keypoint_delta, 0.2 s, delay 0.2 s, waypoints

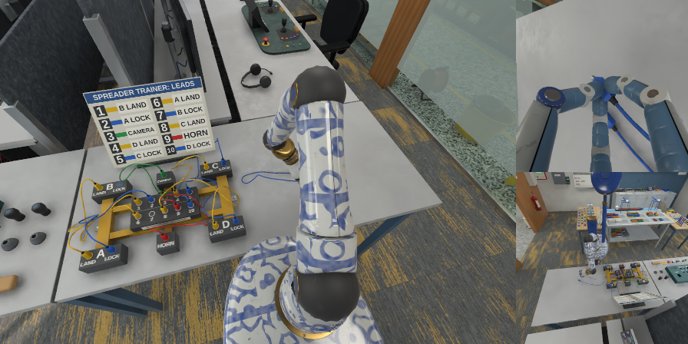R 219 721 458, 67 71 -23, -67 70 22, 5, tips 0 -7 144, 12 4 146, -12 4 146. Base. Camera 1585, 0 81 58, 100 0 0

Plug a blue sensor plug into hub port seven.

R479451487480523507484513505t500505498i482495490m518495490 B500500500
